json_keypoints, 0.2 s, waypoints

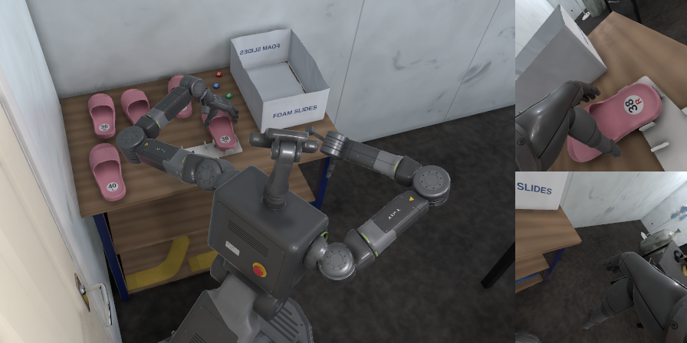R 436 16 164, 0 0 -100, 100 0 0, 96, tips 15 -12 123, 21 106 124, 4 106 125, -13 107 122, -28 104 102. L 382 510 57, -3 2 -100, -86 51 3, 96, tips 16 13 123, 21 -106 124, 4 -106 125, -13 -106 121, -27 -101 104. Base. Camera -635 -449 1487, 51 38 -78, 65 -76 5
{"right": {"points": [436.6, 16.5, 284.1, 378.4, 16.2, 164.2, 494.4, 16.2, 164.0], "thumb": [14.9, -12.0, 123.1], "index": [21.1, 105.6, 124.2], "middle": [3.9, 106.3, 125.3], "ring": [-12.6, 106.7, 121.6], "little": [-28.2, 104.3, 102.2]}, "left": {"points": [385.1, 507.8, 177.4, 332.2, 539.7, 59.3, 431.9, 480.5, 55.7], "thumb": [15.6, 12.8, 122.8], "index": [20.6, -105.7, 123.7], "middle": [3.7, -106.1, 125.1], "ring": [-13.0, -106.4, 121.0], "little": [-27.4, -101.4, 103.8]}, "base": [0.0, 0.0, 0.000]}

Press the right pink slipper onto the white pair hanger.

{"right": {"points": [436.4, 16.1, 284.2, 378.3, 16.0, 164.3, 494.3, 16.0, 164.2]}, "left": {"points": [359.7, 476.3, 177.9, 302.0, 510.0, 62.5, 401.9, 451.8, 53.8], "thumb": [15.7, 13.3, 122.5], "index": [20.6, -105.8, 123.7], "middle": [3.8, -106.0, 125.1], "ring": [-13.0, -106.6, 121.0], "little": [-28.1, -104.6, 101.8]}}
